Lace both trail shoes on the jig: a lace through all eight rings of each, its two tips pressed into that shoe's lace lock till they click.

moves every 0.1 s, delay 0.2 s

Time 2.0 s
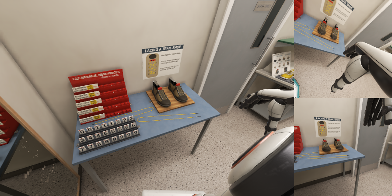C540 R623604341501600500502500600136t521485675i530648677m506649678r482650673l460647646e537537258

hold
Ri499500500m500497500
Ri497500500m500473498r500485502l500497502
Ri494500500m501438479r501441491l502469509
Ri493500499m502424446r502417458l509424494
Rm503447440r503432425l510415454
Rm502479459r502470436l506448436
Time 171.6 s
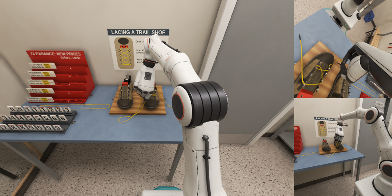C540 R500613402479589541491540409000t524558655i527575657m509563589r485561579l469559572e532551306

R507526505498510499500
R503530503498509499500
R501525502499506500500
R501515506500504500500
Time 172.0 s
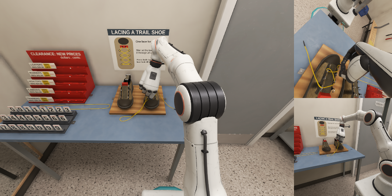C540 R505622405485591539478536409000t524558655i527575657m509563589r485561579l469559572e533553309

R501507513
R501501514
R500499507
hold
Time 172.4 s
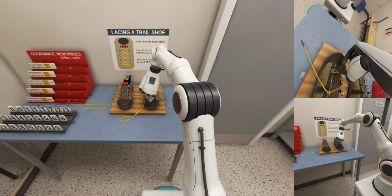C540 R506628410488591539473535410000t524558655i527575657m509563589r485561579l469559572e533557314

hold
hold
R501499499
hold
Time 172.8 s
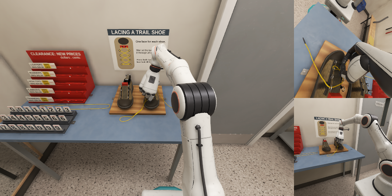C540 R506628411487591539473535410000t524558655i527575657m509563589r485561579l469559572e533557314

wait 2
R501500499
R502501499
hold
R503499499
R505500499
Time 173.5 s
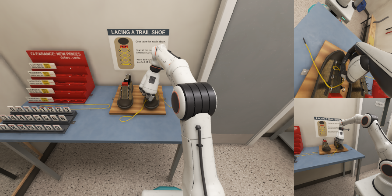C540 R506628411487591539473535410000t524558655i527575657m509563589r485561579l469559572e533557314

R506500499
R505500499
hold
hold
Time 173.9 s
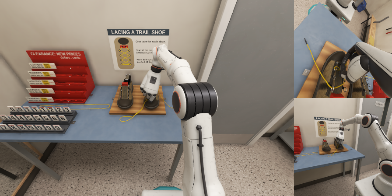C540 R508628411487591540473535410000t524558655i527575657m509563589r485561579l469559572e534557314

hold
R504500498
R508500498
R507500499
hold
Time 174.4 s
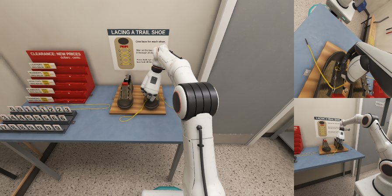C540 R509629410487591539473535410000t524558655i527575657m509563589r485561579l469559572e534556314

hold
hold
R505499498
R509500498
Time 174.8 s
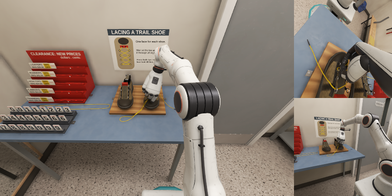C540 R510629411487591539473535410000t524558655i527575657m509563589r485561579l469559572e534556314

hold
R504500499
hold
hold
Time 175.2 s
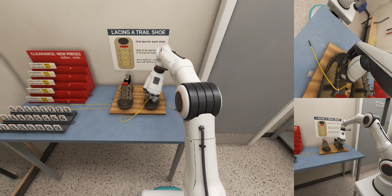C540 R512629410487591540473535410000t524558655i527575657m509563589r485561579l469559572e535556313

Rt503518489i503483489m500500501r500500501l500500501
Rt502507494i501493494m500498504r501497504l501500504
Rt501495499i499505498m499499513r501495508l501497509
Rt501491500i498510500m499501511r500497512l501497510
Rt502489501i499511501m500500508
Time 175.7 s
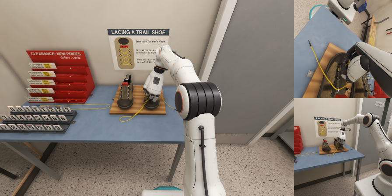C540 R512629410487591539473535410000t523558654i526575656m509562592r486559582l469559575e535556313

Rt502490501i499506501m500499505l501499504
Rt504492501i500501500m500500503r500501502
Rt503494502m500500502
R501498499i500499500r500500501
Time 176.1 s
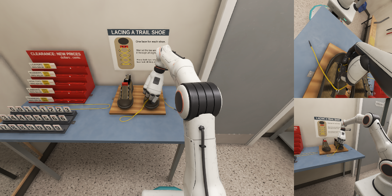C540 R512629410487591540473535410003t523549653i525586656m509561604r486557593l470556584e535556313

R499492498t502496503
R496489498
R493488497t499502500
R494491497t498504499
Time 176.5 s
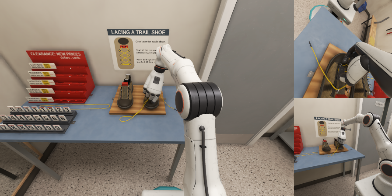C540 R512627410487591540473535410008t526544655i525586656m509562605r486557594l470555585e535555313

hold
hold
Rt500501500
hold
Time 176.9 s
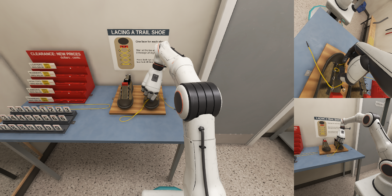C540 R510624409487591540473535410004t524548655i525586656m509562605r486557594l470555585e534555312

hold
R511502500501494503500
R520506501503489505500
R522508501503489506500
R515508501502492504500
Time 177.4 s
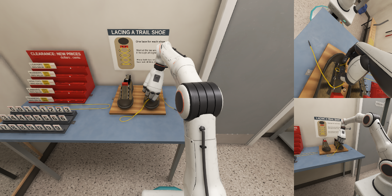C540 R514626410481590540480536409004t524548655i525586656m509562605r486557594l470555585e536555312

R508510502501495502500
R500510502
R499507501
hold
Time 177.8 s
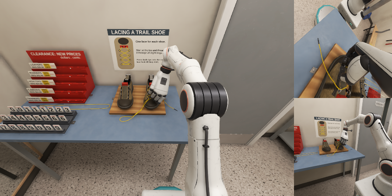C540 R517630411473588539486537408004t524548655i525586656m509562605r486557594l470555585e538556313

hold
hold
R500499499
hold
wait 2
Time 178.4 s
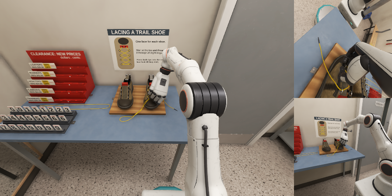C540 R517631411474588539486537408004t524548655i525586656m509562605r486557594l470555585e538556313

R500499498t500505500i500495500
R500499497
R500499497i501495500
Rt500503500i501495500
Rt500503500i501495500
Rt500503500i500495500
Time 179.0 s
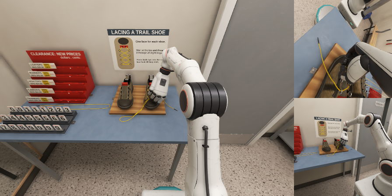C540 R516631410474588539486537408000t524553655i526581657m509561605r486557594l470555585e538555313

Rt500504500i500496500
Rt500504500
Rt500502499i500497499
Rt500504497i501494497m500500497r500501497l500501497
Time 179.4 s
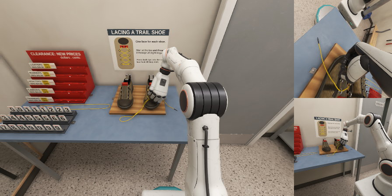C540 R516631410474588539486537408000t524557655i526575657m509561605r486557594l470555585e538555313

Ri501494496m500499495r500500496l501500496
Ri501495497r500500496l501501496
R501499499500500499500t501504498i501496498m500500495r500500496l501501496
R507499499500500494500r500501496l500501497
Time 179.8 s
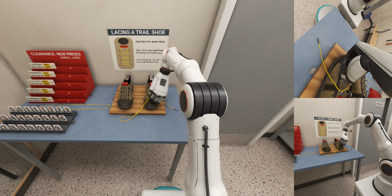C540 R516631410474588539486537408000t524557654i526574657m509561601r486557591l470556581e538555313

R512499499500500488500m500501497
R513499499500500487500m500501499
R512499498499500488500
hold
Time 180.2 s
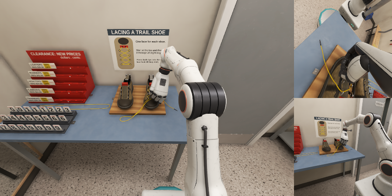C540 R520631410484590539490538408000t524557655i527574657m509562597r486558586l470557578e536555313

R502499499500500497500
hold
hold
R506498487502509503500
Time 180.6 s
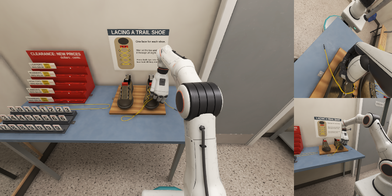C540 R523631410492592539494539408000t524557655i527574657m509562597r486558586l470557578e535556313

R512497475503519506500
R517494466504524507500
R518495463503525507500
R518498463500522507500
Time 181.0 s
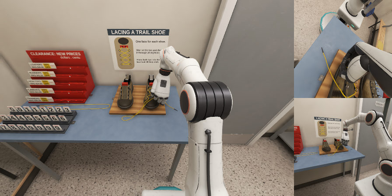C540 R526630404495590543475541412000t524557655i527574657m509562597r486558586l470557578e539548301

R520503464496518506500
R522507465492513505500
R523510465488510504500
R524513465486509503500
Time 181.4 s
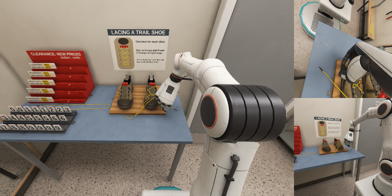C540 R535631388501590543445536425000t524557655i527574657m509562597r486558586l470557578e542541286

R524514466486508503500
R524514468485506502500
R524514470485504501500
R525516473485503501500
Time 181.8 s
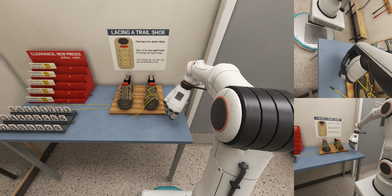C540 R545637372500597526434519428000t524557655i527574657m509562597r486558586l470557578e546541286

R523515479486501500500
R517515486488500500500
R509514492491500500500
R501515499495499499500
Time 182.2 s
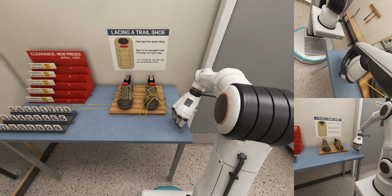C540 R555644360499600506431504428000t524557655i527574657m509562597r486558586l470557578e550544292

R496515504
R495509504
hold
hold
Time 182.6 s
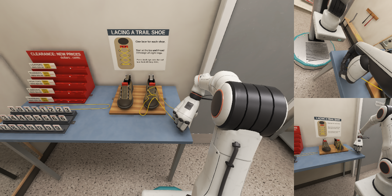C540 R556650360500600499431499427000t525557654i527574656m509562597r486558586l470557578e550546297

hold
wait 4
Rt501503499i500497499
Rt500501500i500499500
Rt500499500i500501500
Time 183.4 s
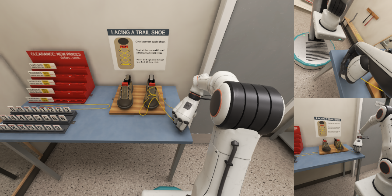C540 R555650360500600499431500427000t525557654i527574656m509562597r486558586l470557578e550546297

Ri500502500
Rt500498500i500503500
Rt500497500i500503501
Rt500493501i499509501m500500501r500500501l500500501
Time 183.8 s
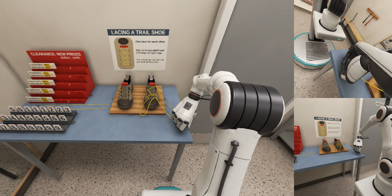C540 R555650360500600499431500427000t525556654i527575655m509562597r486558586l470557578e550546297

Rt500490502i498512502m500500503r500500503l500499502
Rt500490502i498512502m499500506l501498504
Rt500491501i498509502m500499505r500500503l501498504
Ri498506502m500500503r500500503l500500503
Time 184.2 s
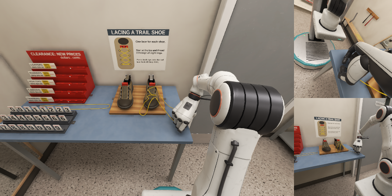C540 R555650360500600500431500427004t525548654i526584656m509562600r486557589l470556580e550546297

R498496502m500500503r500500503l500500502
R494492506t500503500i499502501r500500503l500500502
R488492511t500508498i501496498m499500500r500500501l501500500
R485493513t500512497i501492496m500500496r499500496l501501497
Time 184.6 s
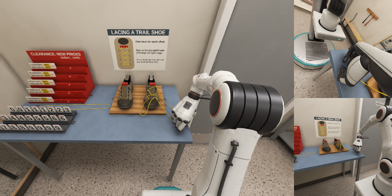C540 R554648362500600500431500427011t525543655i524590657m509562605r486557593l470555584e550546297

R490496508t500499501i500499500m500500501r499500501l500500501
Rt500499500i500499500m500500501r500500501l500500501
Rt500496502i500500502m500500503r500500503l500500502
Rt500499500i500498500
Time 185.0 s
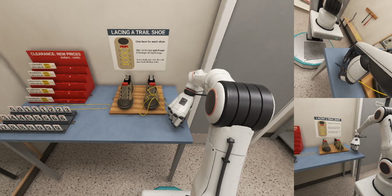C540 R550647365500600499431500427004t525548654i525587656m509561604r486557593l470555584e549547299

Rt500504499i501495498m500501497r500500497l501501497
Rt500501500i500499500m500501501r500500501l501500500
Rt500500501r500500501
hold
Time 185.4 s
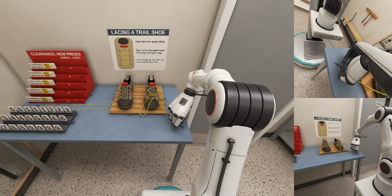C540 R550647365500600500431500427001t525550654i526583655m509562603r486557592l470556583e549547299

hold
hold
R500500500
hold
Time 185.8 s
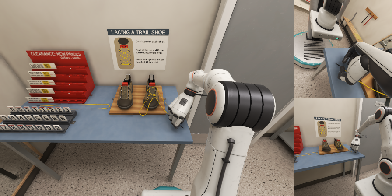C540 R550647365500600500431500427003t525549655i525585657m509562605r486557594l470555584e549547299

hold
hold
hold
hold
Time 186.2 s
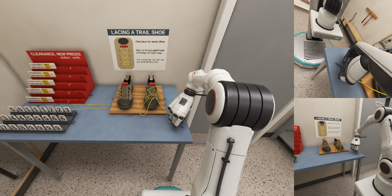C540 R550647365500600500431500427003t525549655i525585657m509562605r486557594l470555584e549547299

hold
hold
hold
hold
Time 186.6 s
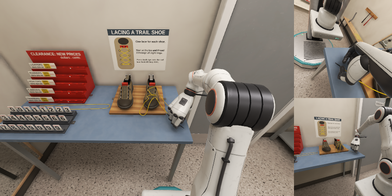C540 R550647365500600500431500427003t525549655i525585657m509562605r486557594l470555584e549547299

hold
hold
hold
hold
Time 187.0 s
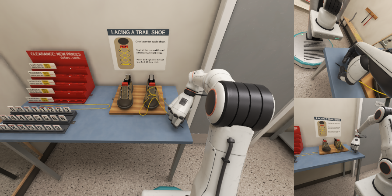C540 R550647365500600500431500427003t525549655i525585657m509562605r486557594l470555584e549547299

hold
hold
hold
hold
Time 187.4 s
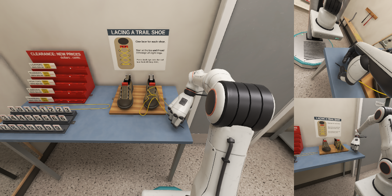C540 R550647365500600500431500427003t525549655i525585657m509562605r486557594l470555584e549547299

hold
hold
hold
R500500499500501500500
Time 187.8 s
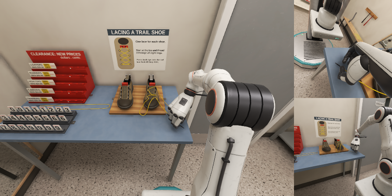C540 R550647365500600500431500427003t525549655i525585657m509562605r486557594l470555584e549547299

R502502499500503500500
R504504499500505500500
R504504498
R502504498
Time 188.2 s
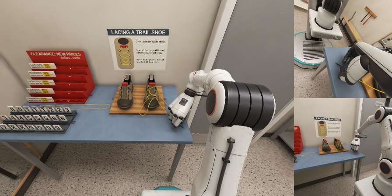C540 R551648365500600499428500430003t525549655i525585657m509562605r486557594l470555584e550547299

R500505499
R499506499
hold
hold
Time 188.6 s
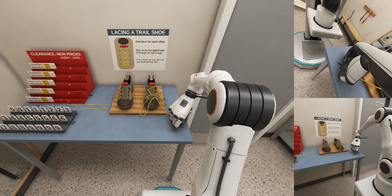C540 R551650365500600499428500431003t525549654i526584656m509562605r486557594l470555584e550547299

Ri499501501
hold
Ri499502502
hold
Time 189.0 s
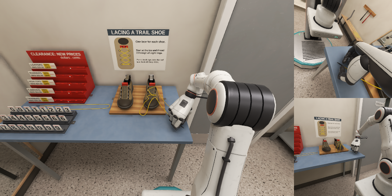C540 R551650365500600500428500431003t525549654i525584656m509562605r486557594l470555584e550547299

Rt499499501
hold
Rt500502501i500499502
Rt500504500i500497501
